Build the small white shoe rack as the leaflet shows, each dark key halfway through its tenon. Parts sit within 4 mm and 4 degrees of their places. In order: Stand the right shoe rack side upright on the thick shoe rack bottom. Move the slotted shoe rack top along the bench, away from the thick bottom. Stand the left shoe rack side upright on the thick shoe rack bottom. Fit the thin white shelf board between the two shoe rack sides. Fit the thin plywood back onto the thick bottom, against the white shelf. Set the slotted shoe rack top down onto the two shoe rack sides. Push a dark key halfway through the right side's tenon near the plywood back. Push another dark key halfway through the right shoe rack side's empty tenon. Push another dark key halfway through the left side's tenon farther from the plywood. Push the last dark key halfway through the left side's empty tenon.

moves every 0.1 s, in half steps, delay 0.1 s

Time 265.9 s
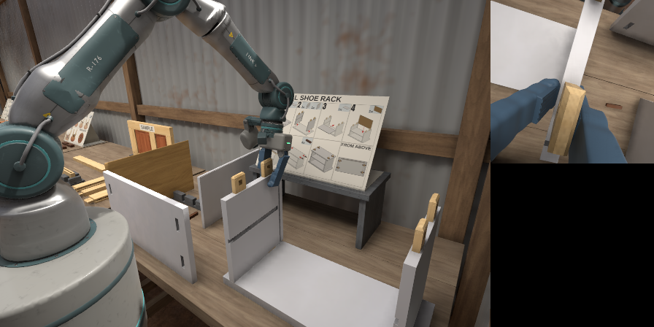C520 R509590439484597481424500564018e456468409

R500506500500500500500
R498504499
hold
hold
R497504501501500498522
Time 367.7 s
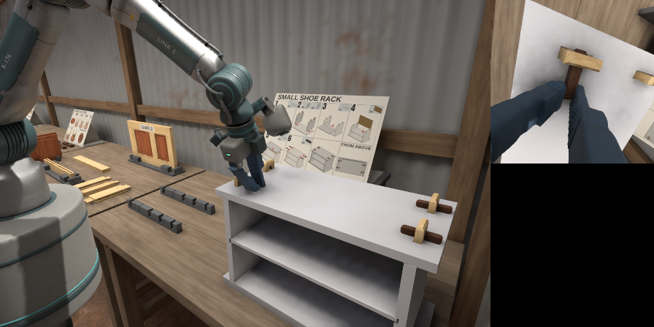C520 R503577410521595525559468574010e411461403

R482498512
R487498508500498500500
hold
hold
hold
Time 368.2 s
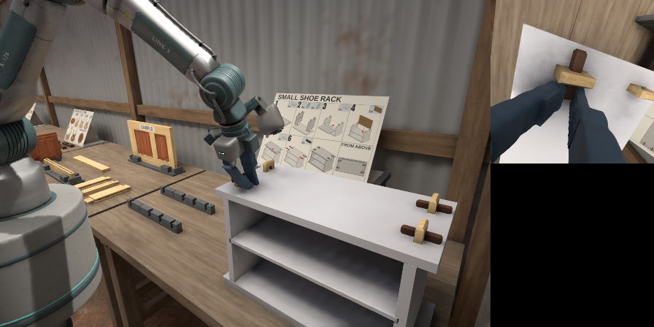C520 R500577413520595525558468574010e409459404

R497496498500500500510
R496496499500500500508
hold
R498498499
hold
hold
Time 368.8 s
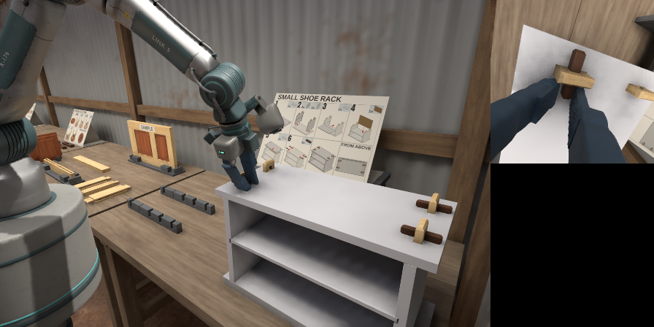C520 R500576413520595525558468575018e409459404

hold
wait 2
R501494498
R505486496
R506474494
R503462495
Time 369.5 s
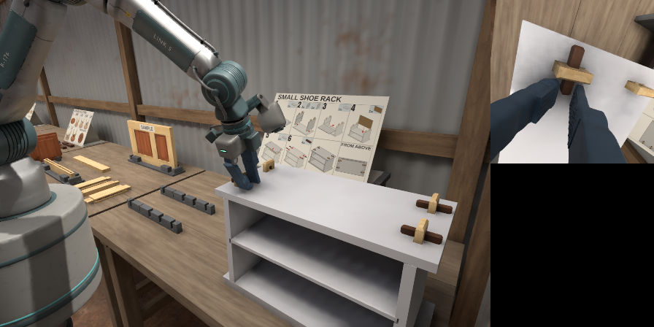C520 R501575412520595525559468575019e409459404

R502448494
R501442498500500500506
R498448513499502502500
R493462536498506503500
R486480572496510507500
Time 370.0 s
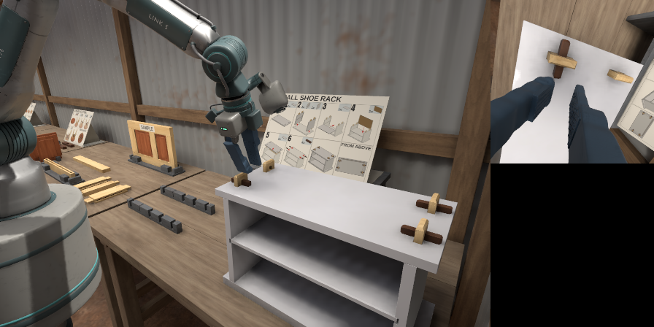C520 R501563414520595524560469574025e405456405

R479492601493512510500
R475508620493514510500
R475522625494516508500
R473534624494518508500
R472542621496518507500
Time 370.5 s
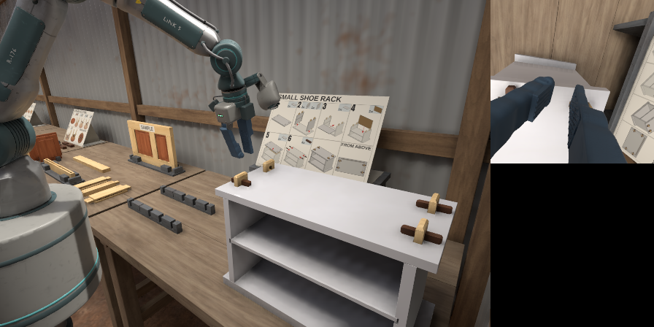C520 R497565442515597517571478567025e404455417

R474548619497518505500
R470552617498516503500
R470554617498516503500
R469556616498518503500
R470556614499518502500
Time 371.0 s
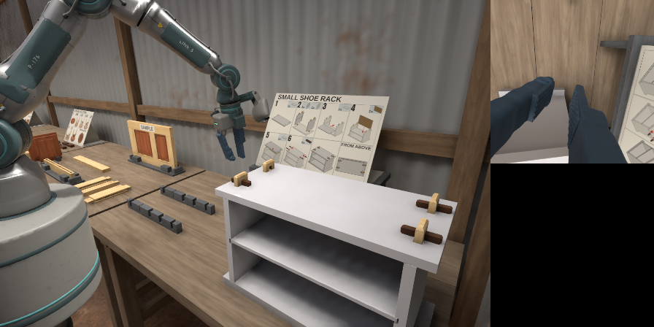C520 R491577471512599511580483557025e408461434

R468556613498518499500
R466558612498518499500
R464560613499518497500
R466560612501518496500
R465560611501518496500
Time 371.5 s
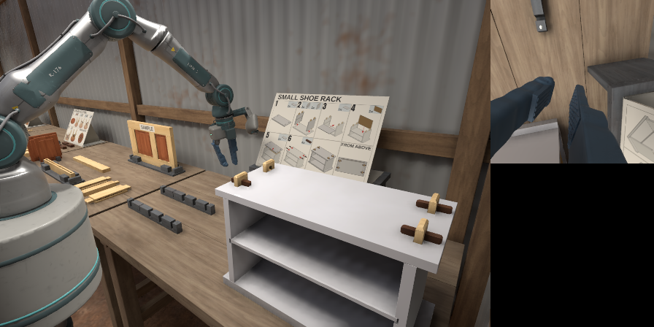C520 R482595504514599506590485542025e411472453

R466562609501518496500
R466564609501518496500
R466566609502516494500
R467568608503516492500
R468570606504518491500
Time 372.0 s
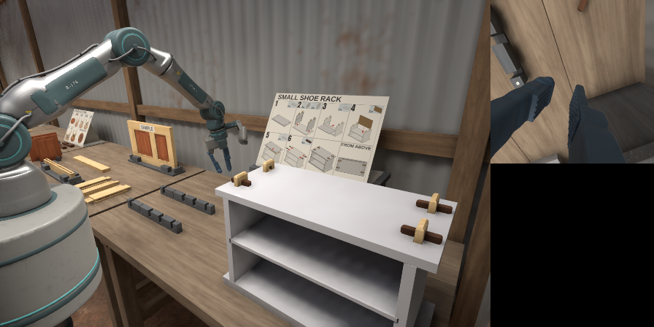C520 R474612533518598503594482527025e410489473

R469572604504518491500
R472574599506514492500
R477576588507512490500
R490576563506510492500
R499570538503506495500
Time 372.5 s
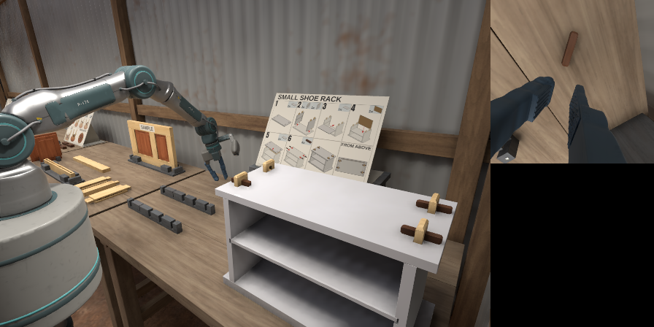C520 R468630557525597503596475514025e405514490

R507552514
R508534503
R507514497
R502504497
hold
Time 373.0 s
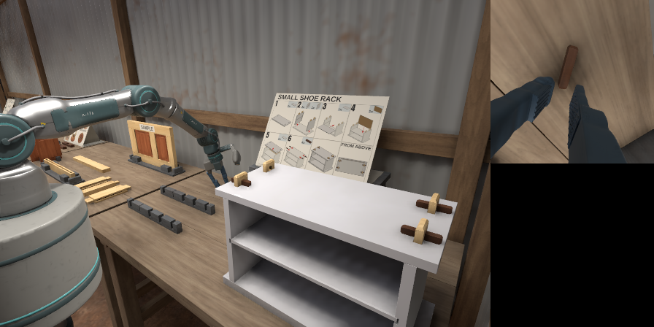C520 R469644562527596503596473511025e405530494

hold
R496504499501500498500
R494510501502500497500
R494518501
R496518499
R497518498
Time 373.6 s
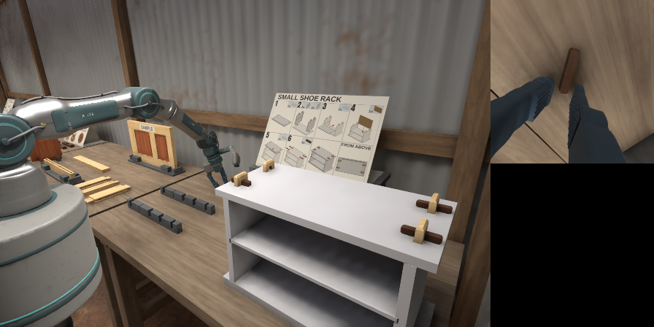C520 R469646563528596504595472511025e405531494

R497514498500500500492
R497508498
hold
R498504499
R498500499
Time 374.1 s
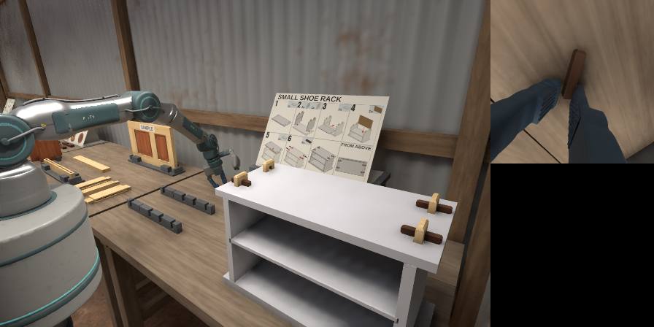C520 R468650563528596504595472511017e405535494

hold
R497498498500500500492
R497498498500500500492
R497498498501500498494
R497498498501500498494
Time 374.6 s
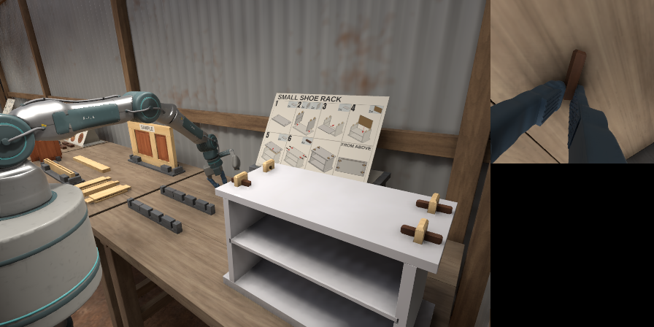C520 R468650563528596504595472511011e405535494

R497498498500500500494
hold
hold
hold
R499472494
R501442491499500502500
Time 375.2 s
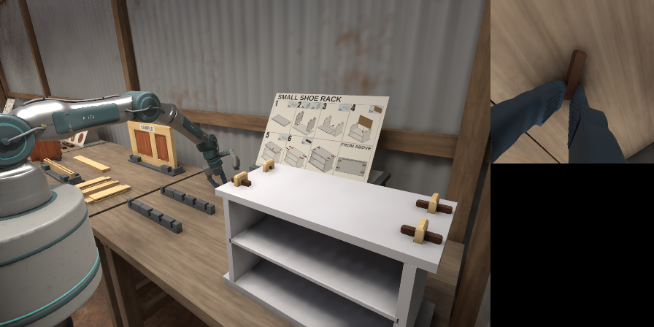C520 R468650563528596504595471511010e405535494

R505406474497498505500
R507392450494494508500
R512390424492492509500
R515398405491492511500
R518406394492490509500
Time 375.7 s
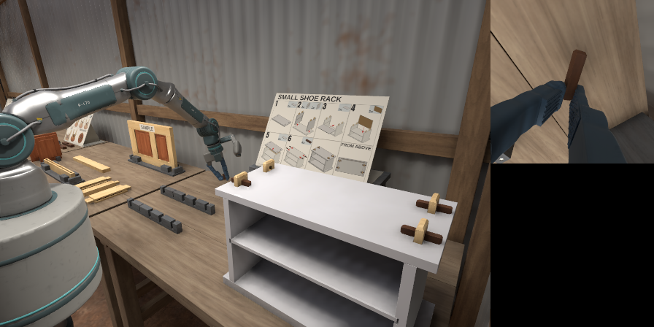C520 R470629554524597502596476515010e407512488

R521410392492488509500
R530414390493486507500
R537418390496486507500
R546422391498484506500
R554426394498482506500
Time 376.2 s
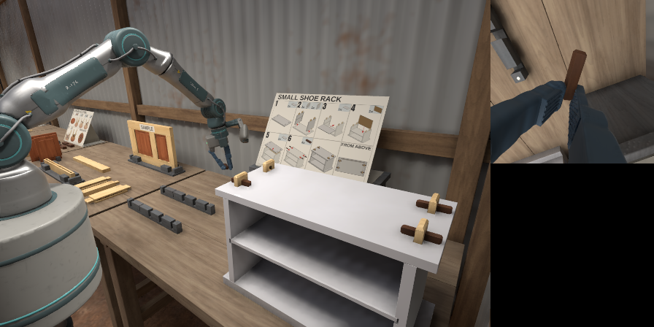C520 R477607526518598500595483527010e410487471

R562430395501482503500
R567434398502482501500
R571434401503480499500
R571436403506480499500
R572434402507480497500
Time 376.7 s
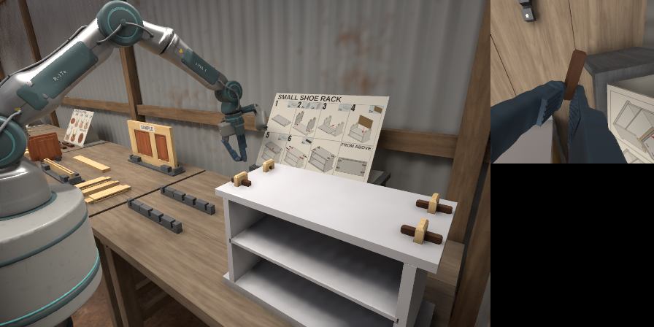C520 R494589500515599504589485543010e415476453

R572434402509478494500
R570432402508478491500
R565434399508478491500
R560436396508478491500
R553442388508478491500
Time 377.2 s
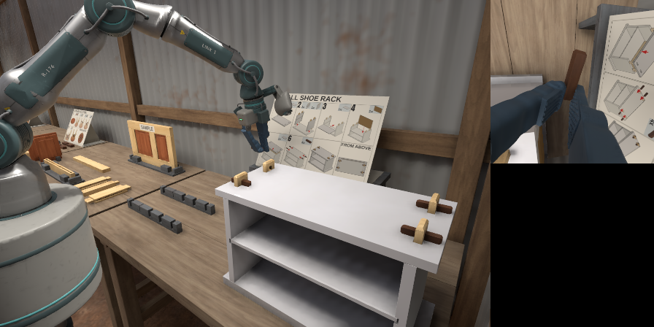C520 R513573474518597514578477558010e418471435

R541450381506480492500
R530456376504482493500
R518470382503484495500
R511480397503486495500
R503496423502490497500
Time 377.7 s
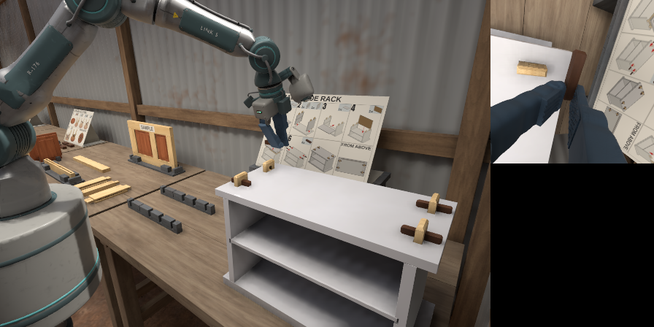C520 R523561443521595523565469569010e420468418

R499508447501494498500
R497520472
R498524489
R496518499
hold
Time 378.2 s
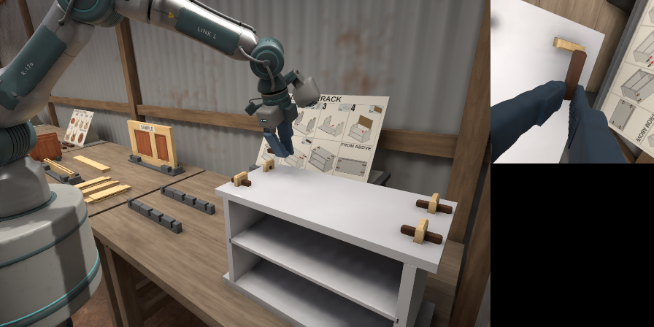C520 R524564431521594525561467572010e421469412

hold
hold
R507506490
R517518482
R518528483
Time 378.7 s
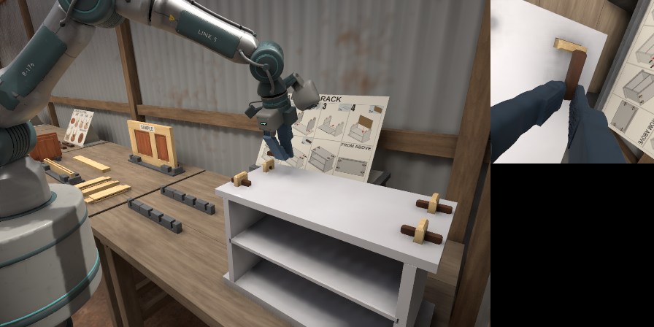C520 R524566430521595525561467572010e421470412

R509530489
R501530496
R496528499
R494522501501500498500
R493512503
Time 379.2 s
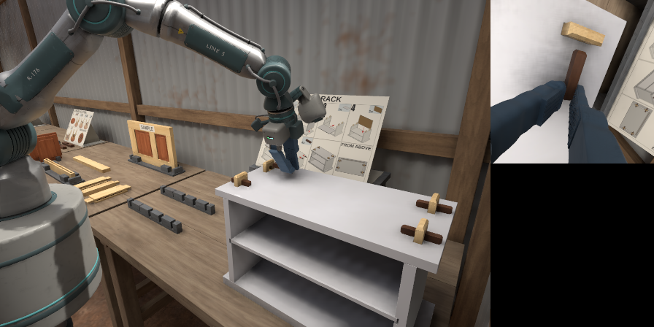C520 R527574428521595525561467572010e426474411

R488504504
R486498507500498500500
R483496511
R481496514500498500500
R477498516500498500500
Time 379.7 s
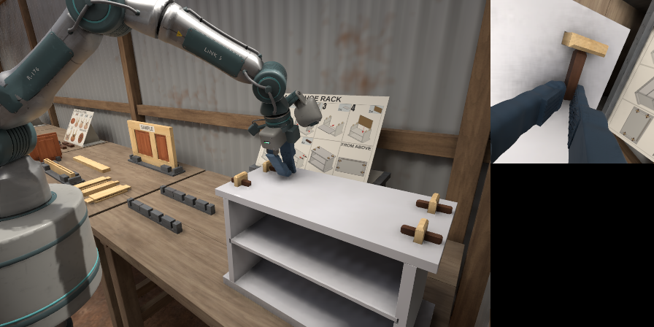C520 R525576430522594525560467573010e425473412

R475496517
R475496517500498500500
R478496514500498500500
R483498511
R488496507500498500500
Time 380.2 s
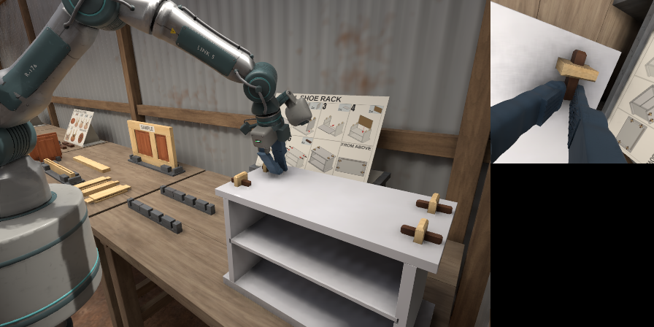C520 R520576435521594525559467574010e422470414

hold
hold
hold
R494496501
hold
hold
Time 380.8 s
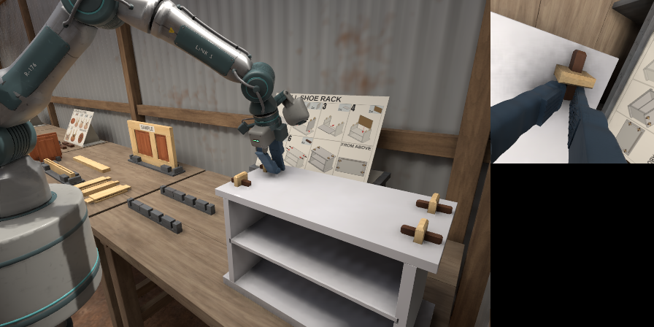C520 R519576436521594526558467574010e421469414

R496496499500500500510
R498496499500500500508
hold
hold
hold
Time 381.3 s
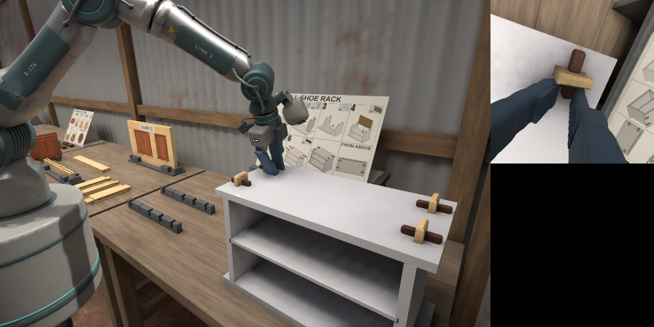C520 R519576436521594525558467574018e421469415

hold
R496498499
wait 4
R499492497
R504486498
R505474496
R503464495500500500526
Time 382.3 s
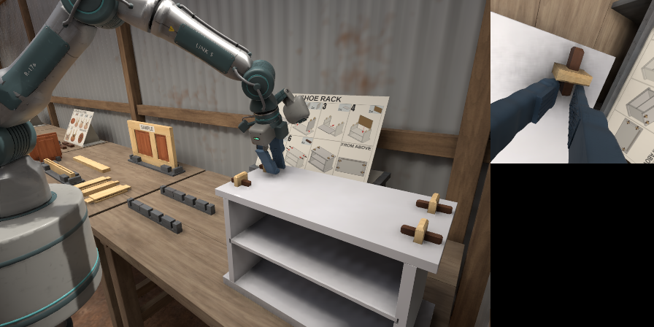C520 R519575436521594525558467574018e421469414

R504442493
R505426489
R513412473
R524408456502500501500
R533408440
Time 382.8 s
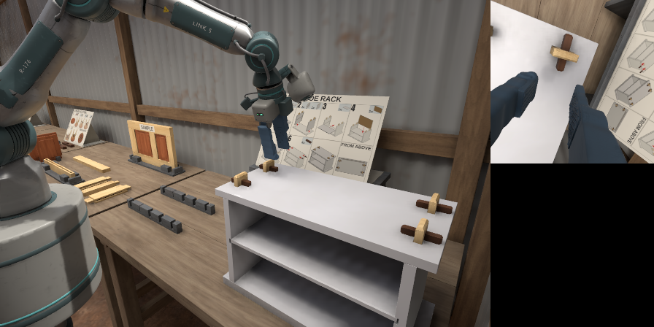C520 R522560433521594525558467574044e418466413

R535414432
R532424437
R524438449499500497500
R514456464
R507472476
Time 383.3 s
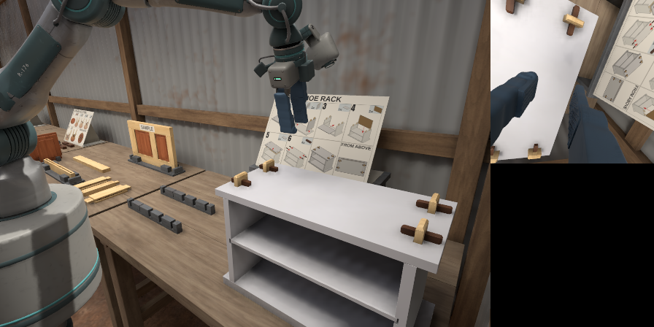C520 R531539417521594526559467574044e421470406

R503484488
hold
hold
hold
hold
